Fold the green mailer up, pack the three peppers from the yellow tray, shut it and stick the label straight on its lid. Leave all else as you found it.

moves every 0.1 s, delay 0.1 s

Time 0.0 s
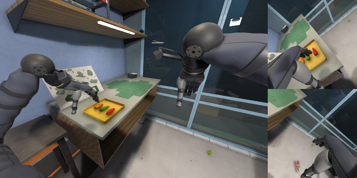C522 R545543333500600500552500585096t515488623i521606624m504606625r487607622l472604602e591521262 L441558343500600500448500415096t515512623i521394624m504394625r487393622l472396602e377566298 E531523

hold
R500499500 L500499500
R500496500e500496500 L500496500e500496500
R500492500e500492500 L500492500e500492500
R500488499e500488500 L500489499e500488500
R500486499e500485500 L500485499e500485500
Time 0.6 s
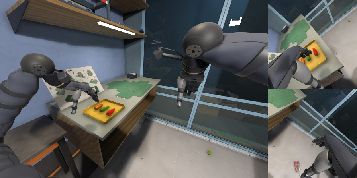C522 R545543333500600500552500585096t515488623i521606624m504606625r487607622l472604602e590520262 L441558343500600500448500415096t515512623i521394624m504394625r487393622l472396602e377565298 E531523

R500482500e500482500 L500482500e500481500
R501479500e500480500 L500479500e500479501
R500475500e499478500 L501476500e501478503
R500474500e498476500 L501473500e502476504
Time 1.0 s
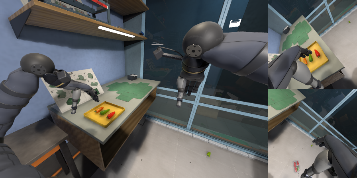C522 R545542333500600500552500585096t515488623i521606624m504606625r487607622l472604602e590520261 L441557343500600500448500415096t515512623i521394624m504394625r487393622l472396602e378565299 E531523

R500476500e499477500 L500475500e501477502
R500479499e500479500 L500479499e500479499
R500480499e500480500 L500480499e499480499
R500481500e501481500 L500481500e500481499
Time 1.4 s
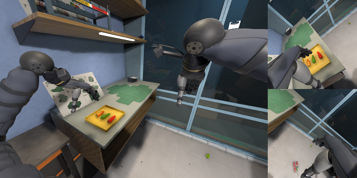C522 R545541333500600500552500585096t515488623i521606624m504606625r487607622l472604602e590519261 L441556343500600500448500415096t515512623i521394624m504394625r487393622l472396602e378564299 E531523

R501479500e500479500 L500479500e500479500
R500479500e500479500 L500479500e500479500
R500478500e500479500 L500479500e500479500
R500480500e500479500 L500480500e500479499
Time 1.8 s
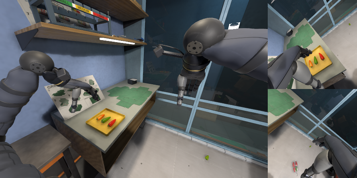C522 R545541333500600500552500585096t515488623i521606624m504606625r487607622l472604602e590519261 L441556343500600500448500415096t515512623i521394624m504394625r487393622l472396602e378564299 E531523

R500481500e501480500 L500480500e499480499
R500479499e500479500 L500479499e500479500
R500479499e500479500 L500479499e500479500
R500480500e500479500 L500480500e500480500
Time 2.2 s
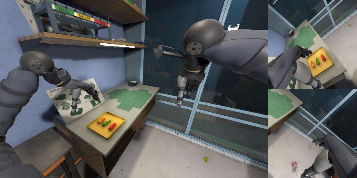C522 R545541333500600500552500585096t515488623i521606624m504606625r487607622l472604602e590520261 L441556343500600500448500415096t515512623i521394624m504394625r487393622l472396602e378565299 E531523

R500479500e500479500 L500478500e500479500
R501479500e500479500 L500478500e500479500
R500479500e500480500 L501480500e500479500
R500480500e500480500 L501481500e500480499
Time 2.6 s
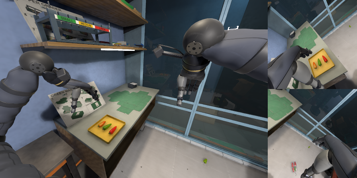C522 R545541333500600500552500585096t515488623i521606624m504606625r487607622l472604602e590519261 L441556343500600500448500415096t515512623i521394624m504394625r487393622l472396602e378564299 E531523

R500479500e500479500 L500479499e500480500
R500478500e500478500 L500478499e500479501
R500477499e500478500 L500477500e500478500
R500479499e501479500 L500479500e500478499
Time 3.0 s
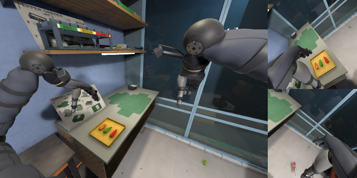C522 R545541333500600500552500585096t515488623i521606624m504606625r487607622l472604602e590519261 L441556343500600500448500415096t515512623i521394624m504394625r487393622l472396602e378564299 E531523

R501479500e500479500 L500478500e500478500
R501480500e500480500 L500480500e500480500
R500480500e500480500 L500481500e500480500
R500479500e500479500 L500479500e500480500
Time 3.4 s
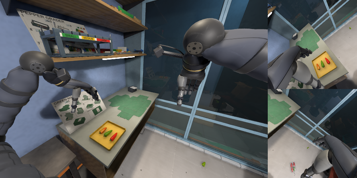C522 R545541333500600500552500585096t515488623i521606624m504606625r487607622l472604602e590519261 L441556343500600500448500415096t515512623i521394624m504394625r487393622l472396602e378564299 E531523

R500479500e500479500 L500478499e500479500
R500480499e500479500 L500479499e500479500
R500480499e500480500 L500480500e500479500
R500480500e500480500 L501480500e500480500
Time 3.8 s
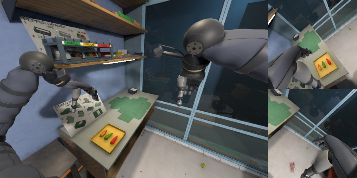C522 R545541333500600500552500585096t515488623i521606624m504606625r487607622l472604602e590520261 L441556343500600500448500415096t515512623i521394624m504394625r487393622l472396602e378565299 E531523

R500479500e500480500 L501480500e500480500
R500481500e501480500 L500481500e500480499
R500484500e502481500 L500484500e498481496
R500488500e502485500 L500487499e498485496
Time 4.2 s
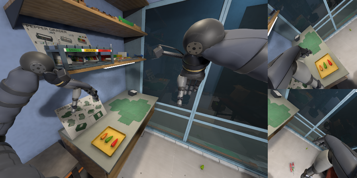C522 R545542333500600500552500585096t515488623i521606624m504606625r487607622l472604602e590520261 L441557343500600500448500415096t515512623i521394624m504394625r487393622l472396602e377565298 E531523

R501491499e501490500 L500491499e499490498
R501494500e500495500 L500495500
hold
hold
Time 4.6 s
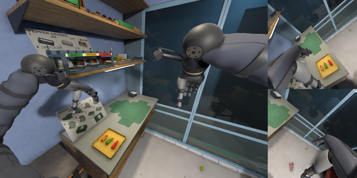C522 R545543333500600500552500585096t515488623i521606624m504606625r487607622l472604602e591521262 L441558343500600500448500415096t515512623i521394624m504394625r487393622l472396602e377566298 E531523

L500499500
hold
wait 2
Li498500500m500512501r500507501l500501500
Li496500500m500543488r500533498l502518507
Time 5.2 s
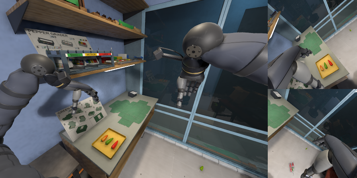C522 R545543333500600500552500585096t515488623i521606624m504606625r487607622l472604602e591521262 L441558343500600500448500415096t515512623i521394624m504394625r487393622l472396602e377566298 E531523

Li495500500m501558464r502561474l505549500
R500500499 Lm502542455r502554453l507562474
Li498500500m502518467r504529453l505542454
Lm501504486r502506474l502513462
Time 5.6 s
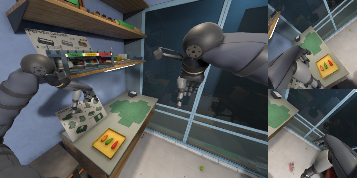C522 R545543333500600500552500585096t515488623i521606624m504606625r487607622l472604602e591521261 L441558343500600500448500415073t515512623i516396624m505452592r489454596l476447601e377566298 E531523

Lm500502493r500501491l501500483
Lr500500495l501500494
Lm500500497r500499496l501500496
L499501500r500499497l500500498
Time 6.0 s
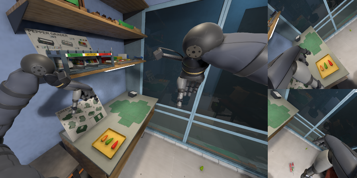C522 R545543333500600500552500585096t515488623i521606624m504606625r487607622l472604602e591521261 L441558343500600500448500415072t515512623i515394624m506457575r490461568l479461561e377566298 E531523

L498505501499500501500l500500499
L496510503
L495514504499501502500
L493518504498501503500e499512496
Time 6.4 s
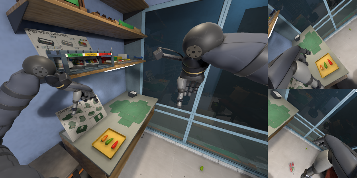C522 R545543333500600500552500585096t515488623i521606624m504606625r487607622l472604602e591521261 L440561344499600499448499415072t515512623i515394624m506456575r490460566l479461560e376568296 E531523

L492523504498501503500
L492527505497502503500
L492532504496503503500e497517488
L492536503496504503500e499521489
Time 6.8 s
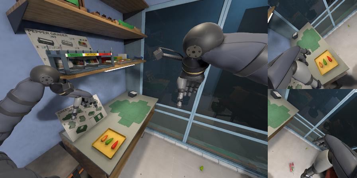C522 R545543333500600500552500585096t515488623i521606624m504606625r487607622l472604602e591521261 L437570345495600496446494416072t515512623i515394624m506456575r490460566l479461560e376572293 E531523

R500500500 L494540501496505503500e500524488
L496544500496506502500e502526488
L499548498495507502500e503528487
L503551495495509501500e506528488
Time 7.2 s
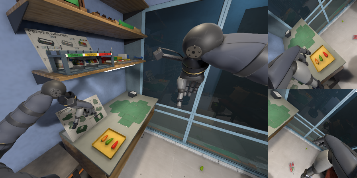C522 R545543333500600500552500585096t515488623i521606624m504606625r487607622l472604602e591521261 L434587346491599490440486421072t515512623i515394624m506456575r490460566l479461560e376582288 E531523

L509552492495511500500e507530487
L515553489495513500500e510532489
L521552487496514499500e513533490
L527551484496515497500e515534490
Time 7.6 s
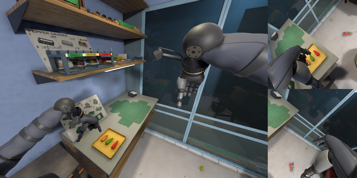C522 R545543333500600500552500585096t515488623i521606624m504606625r487607622l472604602e591521262 L437610343487598484429479433072t515512623i515394624m506456575r490460566l479461560e379595283 E531523

L532549481497517496500e517534491
L538545478498518495500e520533492
L543540476499519494500e522532493
L547535475500520493500e524531494
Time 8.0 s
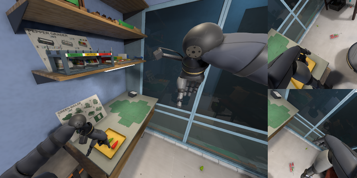C522 R545543333500600500552500585096t515488623i521606624m504606625r487607622l472604602e591521261 L453633334488598482412481457072t515512623i515394624m506456575r490460566l479461560e389612279 E531523

L549530473501520492500e525529495
L550525472501519492500e525526496
L550519472502519492500e525524497
L548513472503518491500e525522498
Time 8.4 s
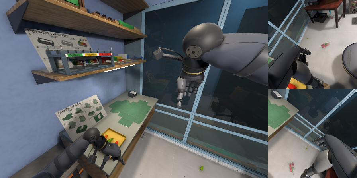C522 R545543333500600500552500585096t515488623i521606624m504606625r487607622l472604602e591521261 L474646322494599486402492484072t515512623i515394624m506456575r490460566l479461560e400624278 E531523

L546509472504517491500e524519497
L542505473504516491500e522516498
L538502475503514492500e521513499
L533500478503513492500e519512499
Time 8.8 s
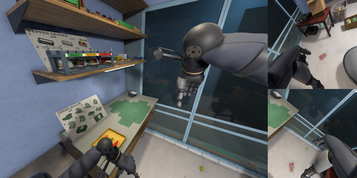C522 R545543333500600500552500585096t515488623i521606624m504606625r487607622l472604602e590521262 L494649311503600492401504510072t515512623i515394624m506456575r490460566l479461560e409631278 E531523

L528499480503511493500
L522498483503509495500
L517498487502507496500
L511498492501504497500
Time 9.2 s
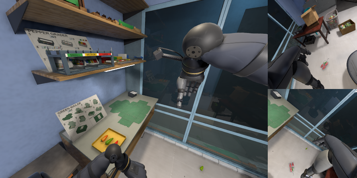C522 R545543333500600500552500585096t515488623i521606624m504606625r487607622l472604602e590521262 L504649304510599495404511524072t515512623i515394624m506456575r490460566l479461560e414633278 E531523

L506499495501502498500
hold
hold
hold
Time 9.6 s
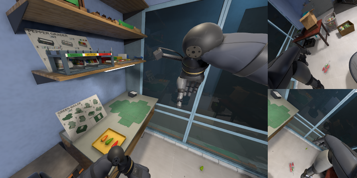C522 R545543333500600500552500585096t515488623i521606624m504606625r487607622l472604602e591521262 L508648301513599496405514528072t515512623i515394624m506456575r490460566l479461560e416634278 E531523

hold
Ri499500500m500490500r500497501
Ri497500500m500466493r500476499l501488505
Ri495500500m501446471r501442481l505457504
Ri495500500m502452457r502441455l507438480 L500500500
Rm501475463r503464451l505452456
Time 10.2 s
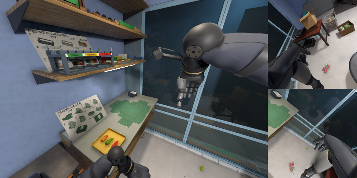C522 R545543333500600500552500585078t515488623i517605624m505558607r488560612l475573609e591521262 L508648301513599496405514528072t515512623i515394624m506456575r490460566l479461560e416634278 E531523

Rl503480459
Rm501498493
Rm501499495r500500497l500501492
Rm500500496r500500498
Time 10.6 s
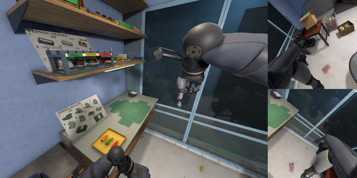C522 R545543333500600500552500585072t515488623i515605624m506544579r490539571l479538564e591521262 L508648301513599496405514528072t515512623i515394624m506456575r490460566l479461560e416634278 E531523

Rr500500498
Rr500500498l500500499
Rr500500498
R499501500500499501500
R495504500499498503500r500501499
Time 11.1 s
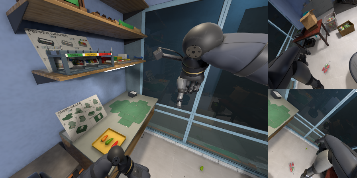C522 R545543333500600500552500585072t515488623i515605624m506544575r490539567l478539560e591521262 L508648301513599496405514528072t515512623i515394624m506456575r490460566l479461560e416634278 E531523

R491508500498497507500r500501499
R486512500498496510500
R482515499497494514500
R477517498496493517500e507517505
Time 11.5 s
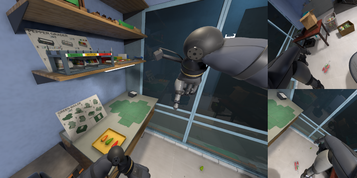C522 R540547333489599497547508588072t515488623i515605624m506544575r490540566l478539560e593527263 L508648301513599496405514528072t515512623i515394624m506456575r490460566l479461560e416634278 E531523

R472517496495493521500e508519504
R468516494494492525500e509524505
R465513491493492528500e511531505
R463508488492492532500e510533505
